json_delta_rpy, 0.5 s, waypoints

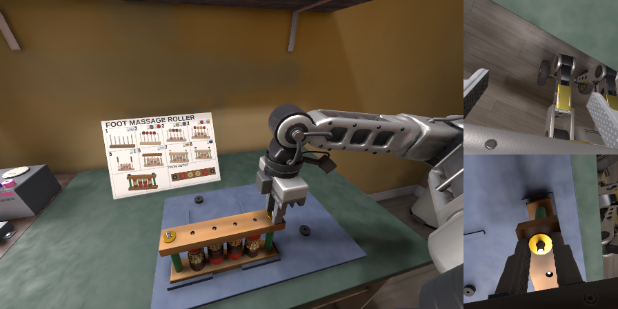R 306 -255 906, 0 0 -100, -97 26 0, 25. L 289 281 1016, 0 0 -100, 0 -100 0, 110. Base. Camera 119 -43 1216, 76 -41 -51, -48 -88 0

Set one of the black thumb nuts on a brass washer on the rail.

{"right": {"position": {"x": 1.3, "y": 0.5, "z": 5.4}, "rotation": {"roll": -0.2, "pitch": -0.2, "yaw": 0.0}, "grip": 0.36}, "left": {"position": {"x": -0.2, "y": 0.4, "z": 0.1}}}
